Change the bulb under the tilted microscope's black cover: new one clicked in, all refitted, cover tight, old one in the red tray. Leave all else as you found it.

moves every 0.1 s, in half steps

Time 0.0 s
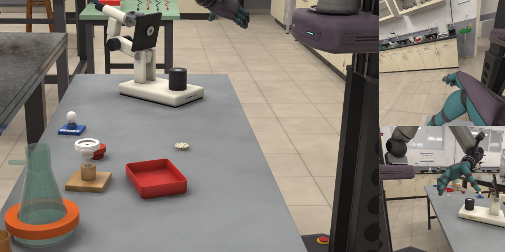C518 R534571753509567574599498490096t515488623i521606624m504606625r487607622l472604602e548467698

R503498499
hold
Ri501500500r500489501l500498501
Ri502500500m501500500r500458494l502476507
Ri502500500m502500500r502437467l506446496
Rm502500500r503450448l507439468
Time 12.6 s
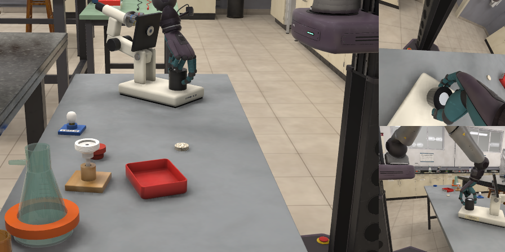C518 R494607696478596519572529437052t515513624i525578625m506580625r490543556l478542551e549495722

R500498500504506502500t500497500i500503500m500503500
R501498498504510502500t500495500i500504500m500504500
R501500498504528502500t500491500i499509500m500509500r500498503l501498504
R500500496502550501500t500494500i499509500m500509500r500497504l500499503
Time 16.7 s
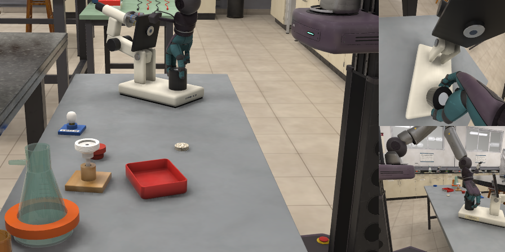C518 R493607697516595473454532583053t516512624i524579625m506579625r490540564l479539558e528473654

R496498491499352502500t501529494i498483497m500484496r500500497l501501497
R497498489499350502500r500500497
R499498490497350501500r500500497l500500498
R501498489497350501500
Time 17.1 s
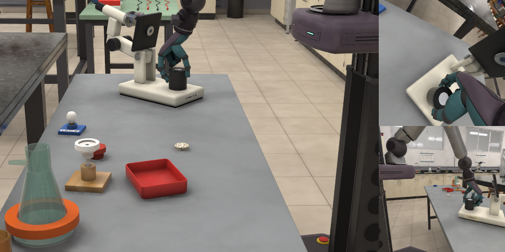C518 R493607696530595493408531526052t515513624i524579625m506580625r490540560l479540554e538469684

R503496490496350500500r500501497l500500498
R505496491498350499500
R507496492498350499500
R508496493498350499500r499501499l500501499
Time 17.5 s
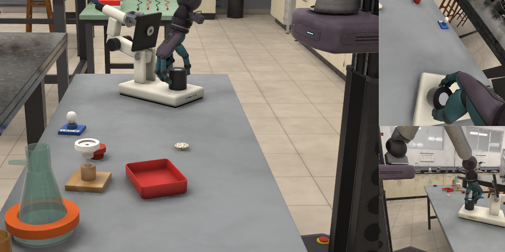C518 R493607696526595517419531451052t515512624i524579625m506579625r490541557l479540553e549476709

R509496496498350499500
R511496497500350500500
R512496499500352500500r500501499l500501499
R513496500500352500500
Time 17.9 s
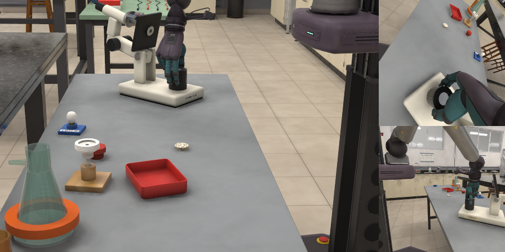C518 R493607696506595530479530407052t515513624i524579625m506580625r490542557l478541552e553487721

R512496502503352499500
R512498504503354499500
R509498505503372499500
R506496506503398499500
